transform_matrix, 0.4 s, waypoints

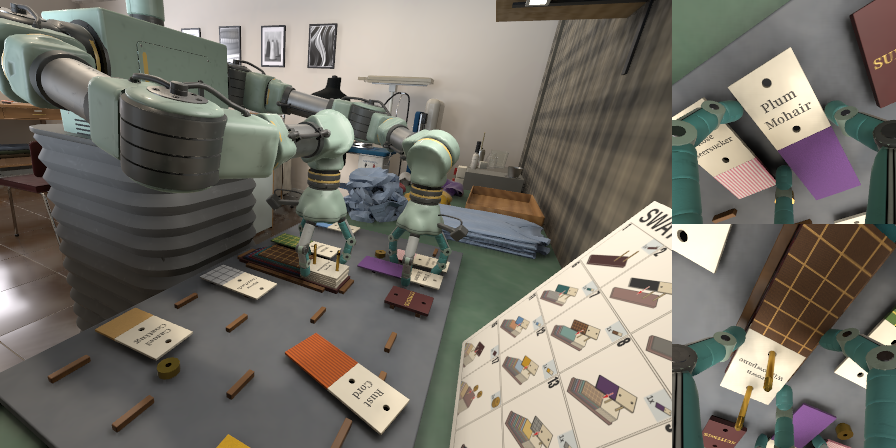R 433 25 49, 0 0 -100, -1 100 0, 74, tips 0 -48 147, 38 23 146, -38 22 147. L 601 135 30, 0 0 -100, 0 -100 0, 86, tips 0 51 147, 44 -25 147, -44 -26 147. Base. Camera 693 -482 330, -39 86 -34, 90 44 8
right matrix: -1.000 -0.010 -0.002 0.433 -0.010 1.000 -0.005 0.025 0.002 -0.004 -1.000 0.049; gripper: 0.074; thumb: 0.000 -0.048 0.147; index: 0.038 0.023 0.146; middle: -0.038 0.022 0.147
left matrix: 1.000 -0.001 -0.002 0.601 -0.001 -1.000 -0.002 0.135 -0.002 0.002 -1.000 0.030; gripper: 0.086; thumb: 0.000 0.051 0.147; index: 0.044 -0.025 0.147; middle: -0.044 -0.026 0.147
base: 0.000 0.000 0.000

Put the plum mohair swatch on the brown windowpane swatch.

right matrix: -1.000 -0.010 -0.003 0.433 -0.010 1.000 -0.004 0.025 0.003 -0.004 -1.000 0.064; gripper: 0.085; thumb: 0.000 -0.055 0.147; index: 0.045 0.027 0.147; middle: -0.044 0.026 0.147
left matrix: 1.000 -0.002 -0.001 0.601 -0.002 -1.000 -0.002 0.134 -0.001 0.002 -1.000 0.031; gripper: 0.059; thumb: 0.000 0.043 0.146; index: 0.037 -0.021 0.146; middle: -0.037 -0.021 0.146
